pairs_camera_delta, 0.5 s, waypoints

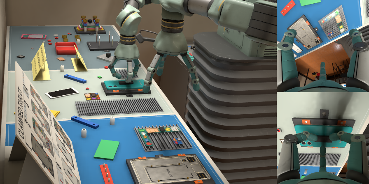R -50 -49 1786, -6 91 40, 97 15 -21, 37, tips 0 -24 133, 24 14 133, -23 13 133. L 82 -29 1295, -6 92 39, -22 -39 89, 142, tips 0 82 147, 71 -41 147, -71 -41 147. Base. Camera 696, 6 -92 -39

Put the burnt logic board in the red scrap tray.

R: position x=-73 y=+10 z=-53 rotation rx=+0.7 ry=-13.8 rz=-4.9 grip=-8 thumb thumb_x=+0 thumb_y=+0 thumb_z=+0 index index_x=-4 index_y=-3 index_z=+0 middle middle_x=+4 middle_y=-2 middle_z=+0 | L: position x=+0 y=+0 z=+0 rotation rx=+0.1 ry=+0.0 rz=+0.0 | base forward=+0 left=+0 turn_left=+0.0
